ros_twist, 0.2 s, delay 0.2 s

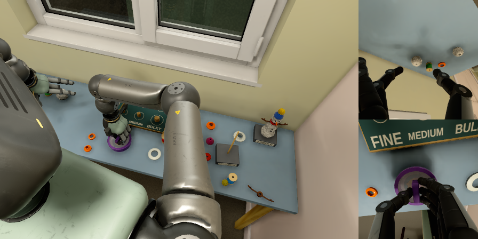R 404 177 46, 1 -1 -100, 11 -99 1, 8, tips 0 -18 144, 23 8 147, 0 8 146, -23 8 146. L 406 502 160, 33 25 -91, -63 77 -1, 64, tips 0 41 145, 23 -102 129, 0 -40 146, -23 -102 129. Camera 50 -213 874, 54 20 -82, 40 -91 5

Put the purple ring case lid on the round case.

right_twist: {linear: {x: -0.002, y: 0.004, z: 0.000}, angular: {x: 0.04, y: 0.03, z: -1.97}}
right_gripper: {position: 0.000}
right_thumb: {thumb_x: 0.000, thumb_y: 0.000, thumb_z: 0.000}
right_index: {index_x: 0.000, index_y: 0.000, index_z: 0.000}
right_middle: {middle_x: 0.000, middle_y: 0.000, middle_z: 0.000}
right_ring: {ring_x: 0.000, ring_y: 0.000, ring_z: 0.000}
left_twist: {linear: {x: 0.000, y: 0.001, z: 0.000}, angular: {x: 0.00, y: 0.00, z: 0.00}}
left_gripper: {position: 0.064}
left_thumb: {thumb_x: 0.000, thumb_y: 0.000, thumb_z: 0.000}
left_index: {index_x: 0.000, index_y: 0.000, index_z: 0.000}
left_middle: {middle_x: 0.000, middle_y: 0.000, middle_z: 0.000}
left_ring: {ring_x: 0.000, ring_y: 0.000, ring_z: 0.000}
